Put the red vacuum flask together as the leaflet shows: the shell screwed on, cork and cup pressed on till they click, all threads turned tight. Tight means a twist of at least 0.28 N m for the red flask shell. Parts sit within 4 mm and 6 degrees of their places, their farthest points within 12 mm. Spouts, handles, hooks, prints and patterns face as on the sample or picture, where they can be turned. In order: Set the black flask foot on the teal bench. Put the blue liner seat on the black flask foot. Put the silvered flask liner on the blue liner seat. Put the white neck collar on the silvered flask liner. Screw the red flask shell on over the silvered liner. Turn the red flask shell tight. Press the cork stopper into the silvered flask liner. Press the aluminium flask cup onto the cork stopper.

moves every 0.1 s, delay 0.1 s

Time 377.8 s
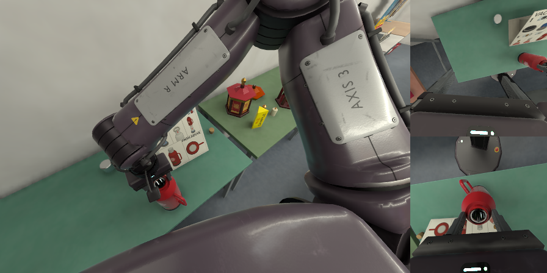C551 R462616290501600501430501428061e522500300 L366553262500600500595500531110e408487199 E482552

R501500499500449500500
R501500499499449500500e495489484
R502499500499449500500
R502499500500448500500e498496494
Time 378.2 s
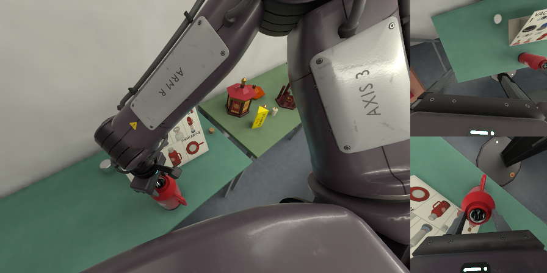C551 R462616290501600500501500400061e520495293 L366553262500600500595500531110e408487199 E482552

R502499499500448500500e499501502
R501500499500448500500e499501500
R501500500500448500500e499501500
R501499499500449500500e498500499
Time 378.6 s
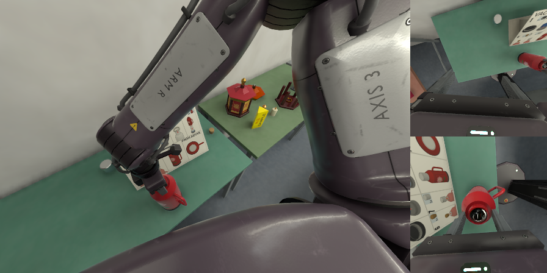C551 R462616290500600501572500431061e520495293 L366553262500600500595500531110e408487199 E482552

R501499499500449500500e498500500
R502500499500448500500e499501501
R501500499500450500500e498501499
R501499500500459500500
